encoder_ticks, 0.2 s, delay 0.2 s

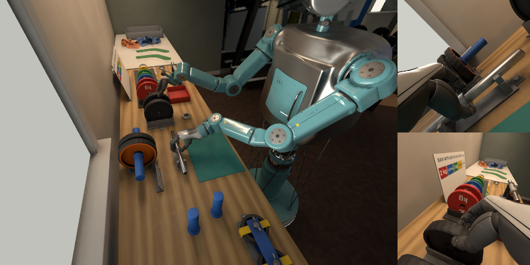R joints 40 5 2 83 -32 -82 92, 634 -387 960, 57 1 -82, 2 -100 0, 23, tips 15 26 124, 21 63 126, 4 64 125. L joints 50 -3 -74 61 -24 -60 86, 604 -39 844, 47 1 -88, -88 -1 -47, 25, tips 14 -25 124, 21 -62 125, 4 -69 125. Torso joints 343. Base. Camera 692 589 1479, -22 -73 -65, -96 29 0
2503,2104,2074,2988,1684,1120,3092,23,15,26,124,21,63,126,4,64,125,2615,2019,1205,2738,1774,1361,3023,25,14,-25,124,21,-62,125,4,-69,125,343,0,0,2048

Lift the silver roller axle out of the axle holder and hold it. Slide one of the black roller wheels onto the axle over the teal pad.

2530,2177,1997,3036,1764,1039,3111,8,17,47,119,20,48,121,4,58,123,2637,2042,1182,2816,1804,1308,3013,10,18,-43,119,20,-53,122,4,-59,122,344,0,0,2048
